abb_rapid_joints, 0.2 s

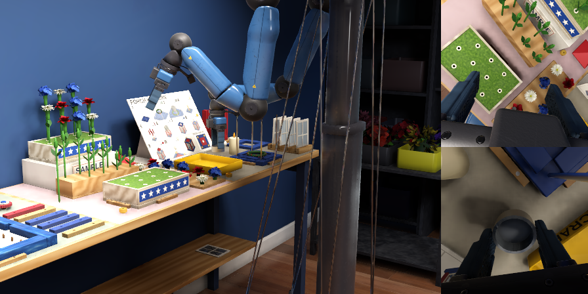R joints -8 16 73 1 -91 -49, 519 -148 903, -4 1 -100, -84 54 3, 56. L joints 26 -2 138 0 -109 14, 419 379 1151, 42 20 -89, 61 -79 11, 94. Torso joints 845. Base. Camera -957 1899 1425, 57 -80 -21, -81 -58 0
T_ROB_R: MoveAbsJ [-8.3,15.8,72.9,0.7,-90.7,-49.1], vmax, fine, tool0;
T_ROB_R: g_MoveTo 55.8;
T_ROB_L: MoveAbsJ [25.7,-1.7,138.1,0.1,-108.8,13.5], vmax, fine, tool0;
T_ROB_L: g_MoveTo 94.0;
Set_torso [845.0];
Set_base [0.0,0.0,0.0];

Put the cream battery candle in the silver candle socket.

T_ROB_R: MoveAbsJ [-2.8,13.5,82.7,0.9,-100.6,-49.5], vmax, fine, tool0;
T_ROB_R: g_MoveTo 46.5;
